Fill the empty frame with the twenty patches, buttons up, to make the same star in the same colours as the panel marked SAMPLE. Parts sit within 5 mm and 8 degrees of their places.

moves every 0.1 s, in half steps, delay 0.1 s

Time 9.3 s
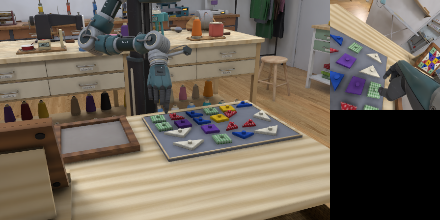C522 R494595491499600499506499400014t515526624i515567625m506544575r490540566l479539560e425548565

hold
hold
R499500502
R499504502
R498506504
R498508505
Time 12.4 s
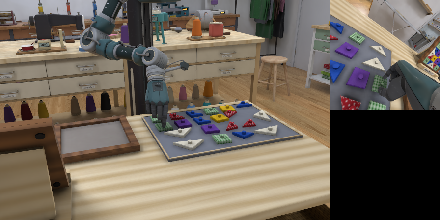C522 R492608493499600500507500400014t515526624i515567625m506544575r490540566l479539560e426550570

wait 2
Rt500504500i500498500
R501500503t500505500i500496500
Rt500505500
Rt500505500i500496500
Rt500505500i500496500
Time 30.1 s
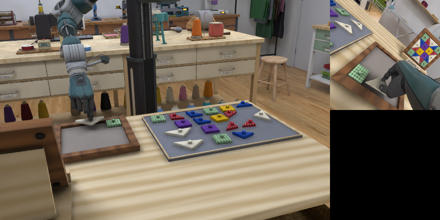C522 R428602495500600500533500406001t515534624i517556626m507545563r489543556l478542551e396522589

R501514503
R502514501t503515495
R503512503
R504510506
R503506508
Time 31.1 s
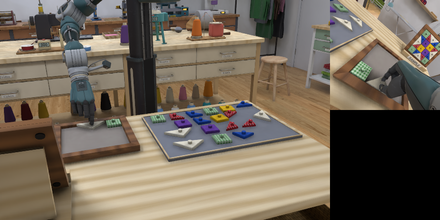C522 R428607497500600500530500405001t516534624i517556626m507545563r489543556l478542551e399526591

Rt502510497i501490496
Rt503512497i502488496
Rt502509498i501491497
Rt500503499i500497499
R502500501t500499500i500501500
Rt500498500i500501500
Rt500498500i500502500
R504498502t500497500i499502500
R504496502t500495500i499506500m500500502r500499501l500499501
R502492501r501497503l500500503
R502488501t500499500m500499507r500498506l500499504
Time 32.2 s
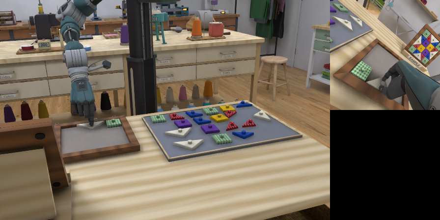C522 R429607497500600500530500405008t515530624i515560626m507545563r490542556l478542551e399526591

R504482502t500502500i500501500m500499504r500499504l501498506
R507480503m499499507r500500503
R523482508500496500500m499500505r500501504l501500502
R545486513500492500500m500500505l500500502
R578488521500486500500r500501503
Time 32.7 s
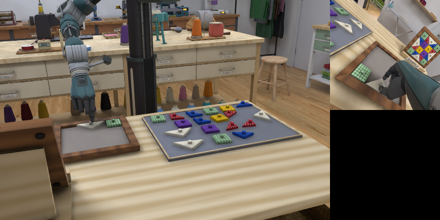C522 R430603497500600500531500405009t515530624i515564626m506543572r490540562l478540558e398524592

R605490529499482502500r500500502
R618494534499480502500l501499501
R621498533500478500500
R621500533500478500500e535544489
R621500533502478501500e541546487
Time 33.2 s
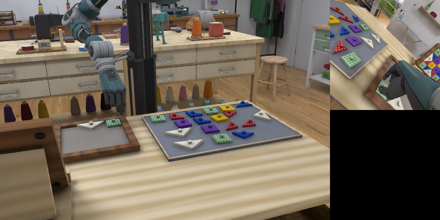C522 R457601505500600499546499411009t515530624i515564626m507543574r490541566l479539560e404532593

R621500533502478501500e542544483
R619498532500478500500e543542477
R618500534500480500500
R618500534500480500500
R619500532500478500500
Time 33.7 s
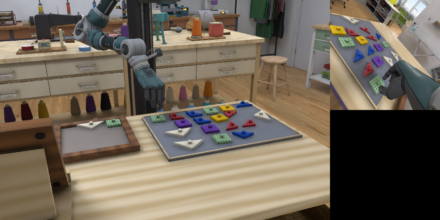C522 R489601513499600500563500422009t515530624i515564626m507543574r490541566l479539560e416545589

R619500532500478500500
R619502532501480498500
R615506531501480498500
R604508528500482500500
R589508526500484500500
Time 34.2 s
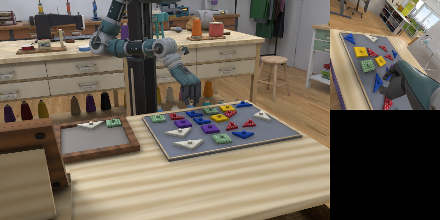C522 R521601522500600500577500436009t515530624i515564626m507543574r490541566l479539560e434556582

R567508521500488500500
R548508515500490500500
R526508509
R511506505
hold
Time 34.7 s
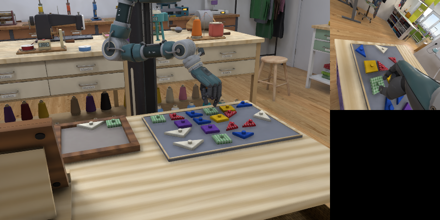C522 R538604526499600500583501444009t515530624i515564626m507543574r490541566l479539560e445560578

R501502503
R499502502
hold
hold
hold
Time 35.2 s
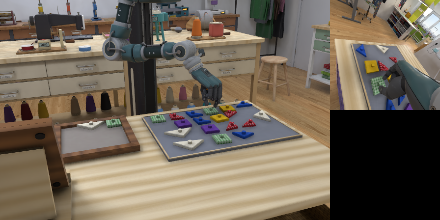C522 R538605526500600500583500444009t515530624i515564626m507543574r490541566l479539560e446560578

hold
R498500504
hold
R498498504
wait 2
R503504499
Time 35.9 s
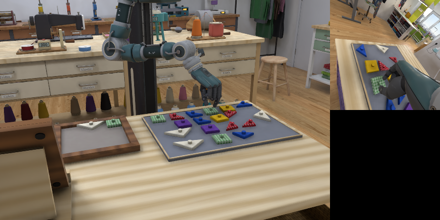C522 R537605526500600500583500444009t515530624i515564626m507543574r490541566l479539560e445560578

R505510498
R504514500
R502516501
R501512503
R501508503
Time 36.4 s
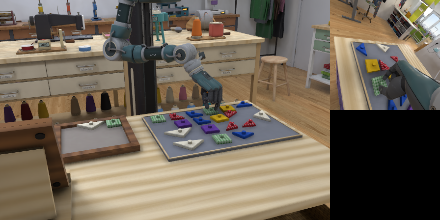C522 R538608526499600500583500444009t515530624i515564626m507543574r490541566l479539560e446560578

R499504502
R499504502500500500500
Ri500499499
hold
Rt500503500i500496500
Rt500505500
Ri500496500
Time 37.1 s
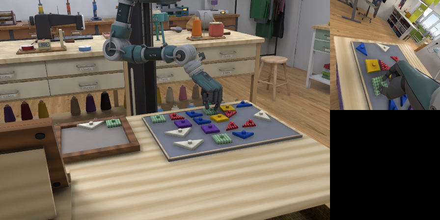C522 R538608526500600500583500444007t515530625i515561626m507543574r490541566l479539560e446560578

Rt500506500i501494500
Rt500507499
Rt500502499i501495500
Rt501508498i501495498l500500499
Rt501513496i501490496m500500497r500500497l500500498
Rt501519494i502487494l501500497
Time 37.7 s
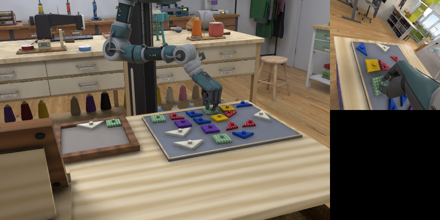C522 R538608526500600500583500444003t515532625i516556626m507543574r490541566l479539560e446560578

R499500502m500500497r500500497
R499494502i502486495m500500497r500500497l501501497
R501482503t502516495m500500497
R498474499i503485494m500500497r500500497l500500498
R484470486500506500500m500500497r500500497l500500498
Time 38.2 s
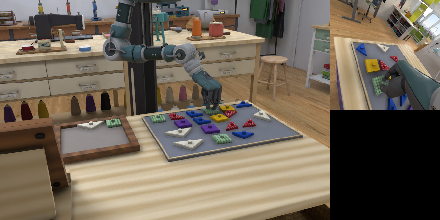C522 R538607526500600500583500444001t514534624i516557626m507544569r490541561l479540556e446560578

R466470468500514500500
R440472443500524500500m500500497r500501497l500501498
R416478426500530500500e471490501
R406484422498534499500e472490505
R403492427500536500500t503516495m500501498r500501499l500501499e472490505
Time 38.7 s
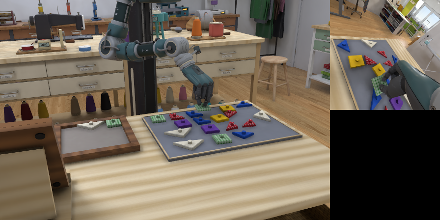C522 R526600514500600500573500432001t515534625i517556625m507544565r490541557l479540553e441558577

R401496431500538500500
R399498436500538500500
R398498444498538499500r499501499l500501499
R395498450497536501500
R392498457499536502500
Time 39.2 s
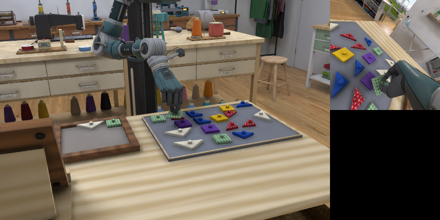C522 R499599495501600500546500411001t515534625i517556625m507545563r490542556l478541551e434556579

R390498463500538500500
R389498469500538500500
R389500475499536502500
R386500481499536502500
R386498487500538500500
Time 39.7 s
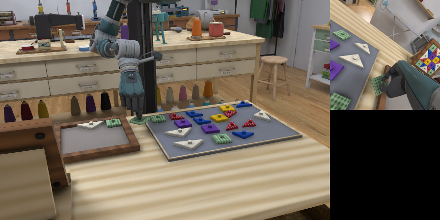C522 R469599485500600500513500401001t515534625i517556625m507545563r490543556l478542551e430554583

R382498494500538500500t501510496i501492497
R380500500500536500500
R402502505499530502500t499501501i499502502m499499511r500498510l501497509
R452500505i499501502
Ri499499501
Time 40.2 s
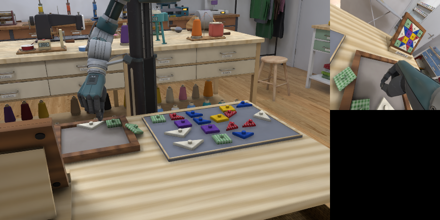C522 R439599484501600500481500402000t515540623i518551624m507544565r490542558l478541553e427552588

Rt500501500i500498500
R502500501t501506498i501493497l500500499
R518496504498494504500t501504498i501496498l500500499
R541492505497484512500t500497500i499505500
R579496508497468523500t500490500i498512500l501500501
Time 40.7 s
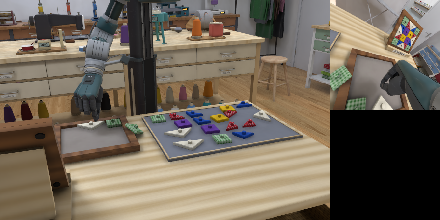C522 R438599484499600500481499402000t515540624i517551625m506544574r490541566l478539559e427552589

R613502512495454531500t500489500i498513500
R623508512496450535500t500491500
R613512512498456539500
R589516511498466539500
R565518507497476536500
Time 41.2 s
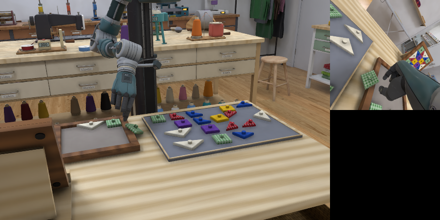C522 R464599486473596491519497402010t515529624i515564625m506544574r490541566l479539560e431554586

R539518506496486533500
R520516504494494528500
R509512504495498522500
R505506504495500515500
R501504503496500509500
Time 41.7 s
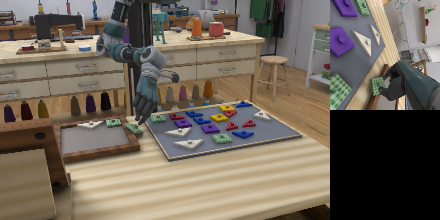C522 R473603487449584483532501405011t515528624i515565625m506544574r490541566l479539560e438557582

hold
R499500502499500502500
hold
hold
hold
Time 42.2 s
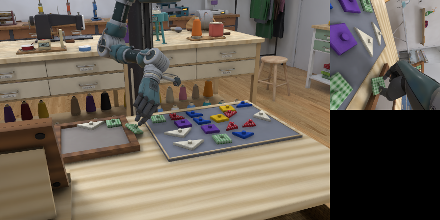C522 R473604487445581482532501405011t515528624i515565625m506544574r490541566l479539560e439558582

R497500501
R496502500
R496504500
R496506500
R496506500
R496506500
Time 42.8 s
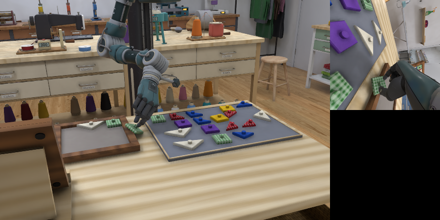C522 R472605487445581482532500405011t515528624i515565625m506544574r490541566l479539560e439558582

R497504501
R497504501i500501500
R496504500
R496504500
hold
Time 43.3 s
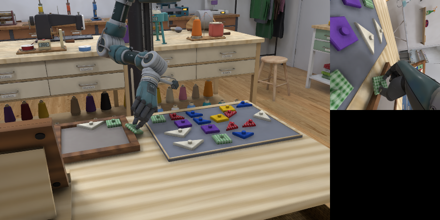C522 R471606486445581482532501405012t515528624i515565625m506544574r490541566l479539560e438557582

R501498503
hold
hold
R501500503
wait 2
Rt501501500i500499500
Rt500504500i500496500
hold
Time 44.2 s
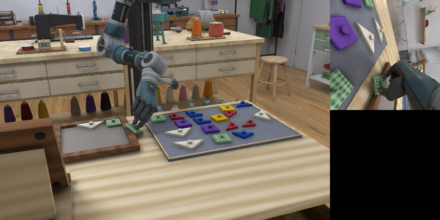C522 R471606486445581482532501405011t515528624i515565625m506544574r490541566l479539560e438557582

Rt500504500i500496500
Rt500504500i500496500
Ri500496500
Rt500504500i501496500
Rt500501500i500499500
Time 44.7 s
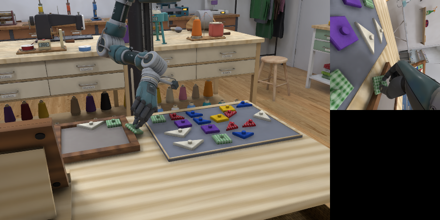C522 R471606486445581482532501405003t515533624i516559625m506544574r490541566l479539560e438557582

Rt501506498i501494498m500500499r500500499l500500499
Rt501511496i502489496m500500497r500500497l500500497
Rt501513495i502487495l501500497
R501496503m500500497r500500497
R501494503t501513496i502487495m500500497r500500497l501501497
R503486503501500498500m500500497
R505480504502500495500m500500497r500500497l500500498
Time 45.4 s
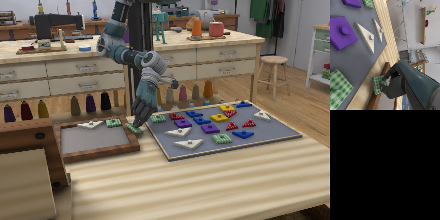C522 R471606486445581482532501405001t515535624i516557625m506544570r490541562l479539556e438557582

R505474504506500481500m500500497r500501497l500500498
R503468503510500467500
R502466501511498459500t502513496m500500497r500501497l500501498
R502468501513498455500
R499474502516498454500m500500497r500501498
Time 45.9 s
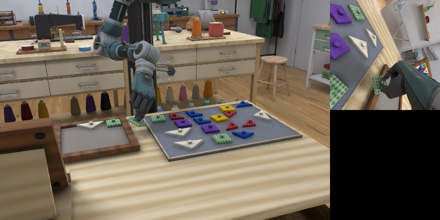C522 R472600487463592488532500405001t515535624i516557625m506544566r490541558l479540553e434555582

R499478502515498456500m500501498l500501499
R499486502512500464500
R500492500508500473500
R500498500505500485500
R499500502
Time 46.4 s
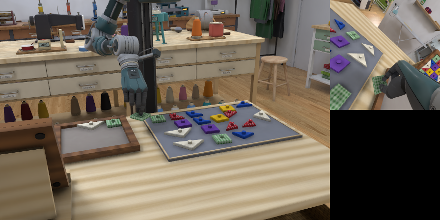C522 R473596487498600499532500405001t515535624i516557625m506545563r490542556l478541551e426552582

hold
hold
R480502502500508500500
R454504501500516500500
R418506503500528500500
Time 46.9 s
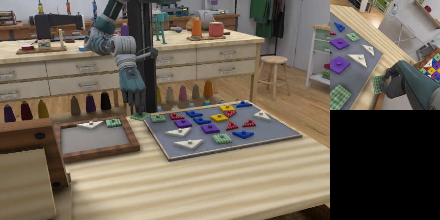C522 R471596487500600500530500405001t515535624i516557625m506545563r490542556l478541551e425551582

R392506503500538500500
R378508504500544500500
R377508503500544500500
R377510503500544500500
R379510502500542500500
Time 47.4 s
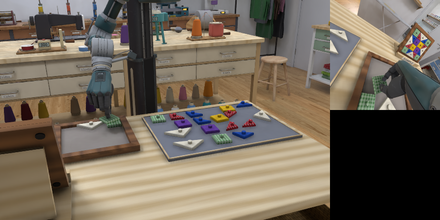C522 R443598488501600500497500400001t515535624i516557625m506545563r490542556l478541551e424550592

R390508502499538502500
R406508500499534502500
R429508502500526500500
R452508501500518500500
R474506500499510502500
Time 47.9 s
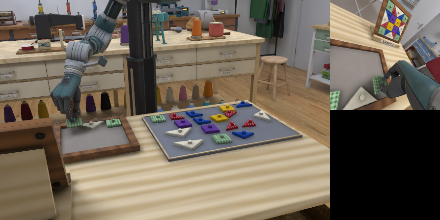C522 R416601488501600500465500406001t515535624i516557625m506545563r490542556l478541551e425550593

R491506500
R499504502
R502504501
hold
R502500501500502500500
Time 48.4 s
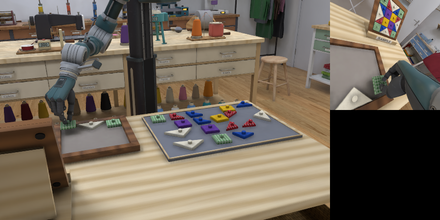C522 R412602488500600500461500408001t515535624i516557625m506545563r490542556l478541551e425551593

hold
hold
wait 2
R504498500
hold
hold
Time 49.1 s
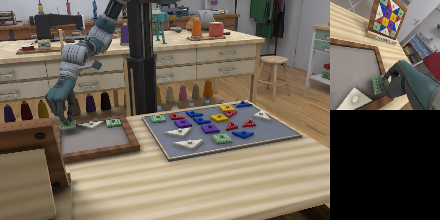C522 R412602488500600500460500408001t515535624i516557625m506545563r490542556l478541551e425551593

R502500501
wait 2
R502498505
R502500510
R502506510
R502510505
R501514503
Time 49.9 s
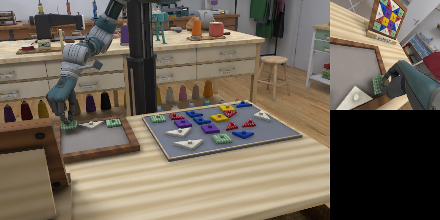C522 R413603489500600500460500408001t515535624i516557625m506545563r490542556l478541551e426551594

R502514501
R498512504
R495508507
R492506509
R493504510
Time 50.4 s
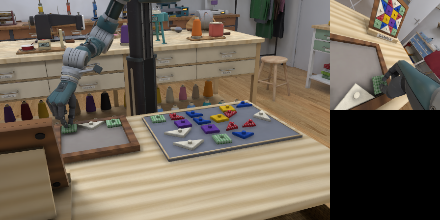C522 R412606490500600500460500408001t515535624i516557625m506545563r490542556l478541551e426551595

R497504507
R499506502
hold
hold
hold
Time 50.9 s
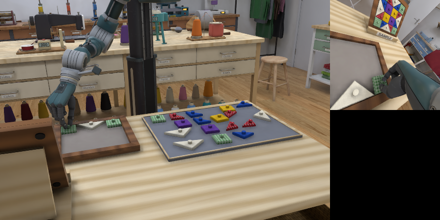C522 R411608491500600500460500408001t516535624i516557625m506545563r490542556l478541551e426551595

Rt501507498i501494498
Rt499500500i500500501
R499498502t500499500i500501500
Rt500499500i500501500
Rt500498500i500502499
R502496501
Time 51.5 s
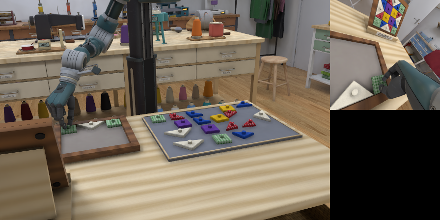C522 R410608491500600500460500408004t516533624i516559625m506545563r490542556l478541551e426551595

R504490502
R504486502i499503500m500498503r500500503l500499501
R504482502t500499500m500499503r500499504l501498505
R506480501i499502501m500499507r500498507l500499504
R525482498t499499500m500500504l500499503
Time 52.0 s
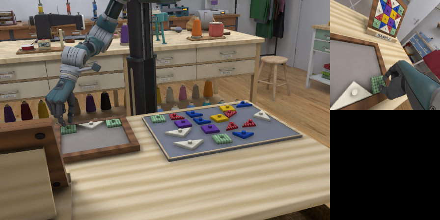C522 R411605491500600500460500408007t516531624i516562625m506544566r490541560l478540554e426551596

R550486496502502501500r500499505l500500502
R590490489502504501500m500500502r500500502e515512485
R622492486500506500500r500500502l501500502e504506476
R634496484500508500500m500500502e513510466
R635498485501508498500m500500502l500500502e530518456
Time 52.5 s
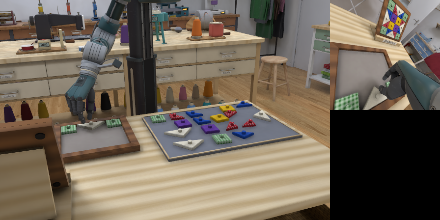C522 R432601489500600500457500410008t515531624i515563626m506543571r490540565l479540557e428553593

R637500486503508499500m500500502e555526454
R638500484502508501500m500500502e557524449
R638500484500508500500m500500502e558520442
R634500484500508500500e572522446
R635504485501506498500i500501500e570516439
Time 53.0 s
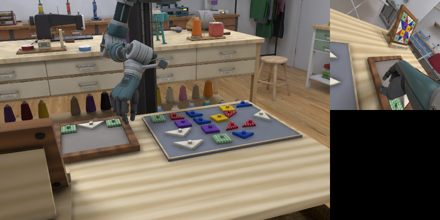C522 R468601484499600500450499413007t515531624i515563626m506543574r490540566l478540559e441558581

R633506486503506499500e570508439
R617506486502506501500e572504446
R603508488501506498500e556498448
R578508492501504498500e538494458
R550508496500504500500e533496475
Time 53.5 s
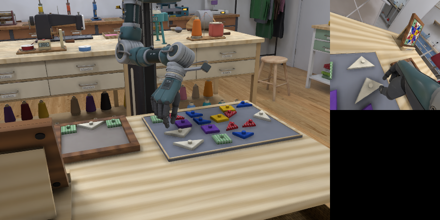C522 R500603480500600500446500416008t515531624i515564626m506543574r490540566l478540559e460561567

R529506499
R514506502
hold
R501502503
hold
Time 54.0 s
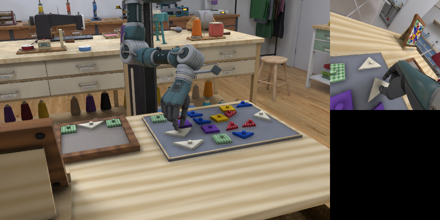C522 R506605479499600500444500417008t515531624i515564626m506543574r490540566l478540559e465560563

R499500502
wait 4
R498498504
hold
hold
hold
R502504505
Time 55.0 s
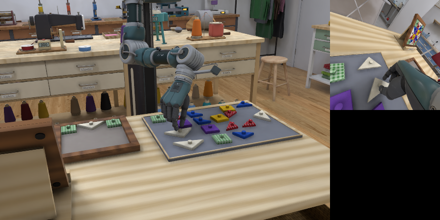C522 R506605479500600500445500417008t515531624i515564626m506543574r490540566l478540559e465560564

R503510508
R503514508
R500512504
R499510502
R499506502
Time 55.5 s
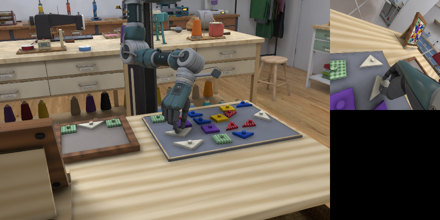C522 R506608480499600500445500417008t515531624i515564626m506543574r490540566l478540559e465560564

hold
hold
R501504503t500505500i500494500
hold
Ri501493500
Rt501500500i501491499
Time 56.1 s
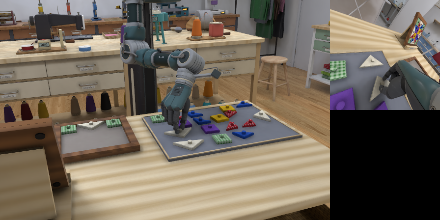C522 R506608480500600500445499417006t515532625i515562627m506543574r490540566l478540559e466560564

Ri501490499
R500506504t500503499
Rt501509498i502488496m500500499r500500499
Rt501515496i503484494m500500497r500500497l501500498
Rt502517495i504481492
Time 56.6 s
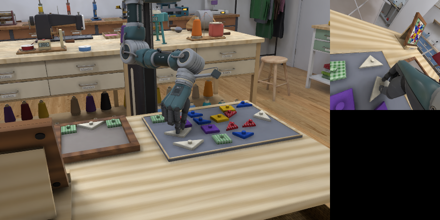C522 R506608480499600499445499417005t515531625i515559627m506543574r490540566l478540559e466560564

Rt502516495i503485494m500500497r500500497l501501497
R500502504t502517495i502485494m500500497r500500497
R500498504t501516495m500500497r500500497l500500498
R500490504m500500497r500500497l500500498
R500478504
